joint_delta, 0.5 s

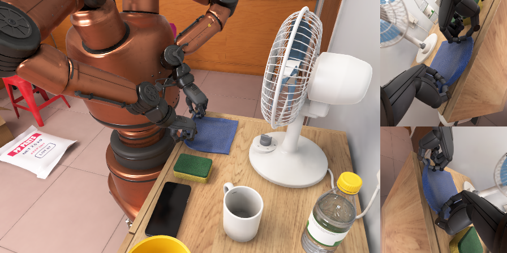R joints -101 -70 -146 128 8 -23 -117, 318 -241 15, 0 -1 -100, 82 57 0, 0, tips 15 32 90, 16 45 91, 6 37 52, -8 36 47. L joints 14 103 36 118 -160 80 109, 314 -112 14, 1 0 -100, -93 37 -1, 0, tips 13 -32 90, 16 -45 92, 5 -37 52, -8 -36 47. Torso joints 243. Camera 548 -778 543, -28 72 -63, 95 32 -6

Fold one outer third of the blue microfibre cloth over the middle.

R446508503459539520513500t501505497i501495498m500500500r500500500 L478448498464541429500500t504483489i504516488m500500500r500500500
